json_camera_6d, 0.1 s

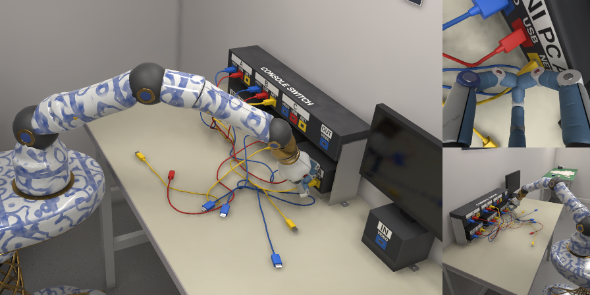R 230 103 1484, 38 55 74, 82 17 -55, 1, tips 0 -5 133, 7 5 129, -8 8 133. Base. Camera 909, 7 -84 -53
{"arm": {"position": [0.230, 0.103, 1.484], "rotation": [0.427, -0.820, 0.381, 0.819, 0.172, -0.548], "gripper": 0.001, "thumb": [0.000, -0.005, 0.133], "index": [0.007, 0.005, 0.129], "middle": [-0.008, 0.008, 0.133]}, "base": [0.000, 0.000, 0.000]}

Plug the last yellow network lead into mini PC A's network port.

{"arm": {"position": [0.236, 0.101, 1.488], "rotation": [0.445, -0.815, 0.372, 0.810, 0.189, -0.555], "gripper": 0.000, "thumb": [0.000, 0.005, 0.126], "index": [0.000, 0.000, 0.123], "middle": [0.005, -0.003, 0.121]}, "base": [0.000, 0.000, 0.001]}
